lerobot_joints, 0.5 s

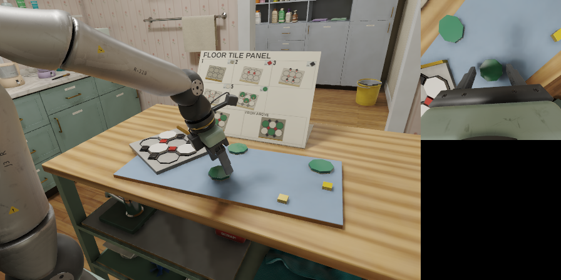R joints 16 -3 -3 123 -9 43 23, 427 -155 49, 26 -20 -95, -60 -80 0, 70. Torso joints 331. Camera -94 -420 411, 78 43 -45, 46 -89 -7
{"j1.pos": 16.1, "j2.pos": -3.5, "j3.pos": -2.6, "j4.pos": 122.7, "j5.pos": -8.8, "j6.pos": 43.0, "j7.pos": 23.3, "grip.pos": 63, "t1.pos": 331.0}

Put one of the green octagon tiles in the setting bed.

{"j1.pos": 16.0, "j2.pos": -2.4, "j3.pos": -2.5, "j4.pos": 124.3, "j5.pos": -9.4, "j6.pos": 40.4, "j7.pos": 24.6, "grip.pos": 63, "t1.pos": 331.1}
